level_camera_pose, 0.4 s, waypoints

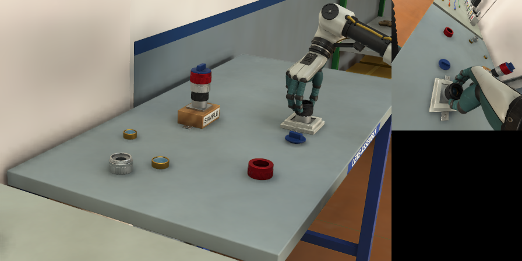R 310 517 1537, 1 100 0, -76 0 -65, 38, tips 14 20 124, 24 73 125, 6 73 125, -10 41 65, -21 39 58. Base. Camera 575, 2 36 93, 100 -4 0
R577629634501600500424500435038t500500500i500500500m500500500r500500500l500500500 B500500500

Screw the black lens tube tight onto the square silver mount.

R578629634500600500400500506022t505544482i497476493m500478491r500500496l501501496
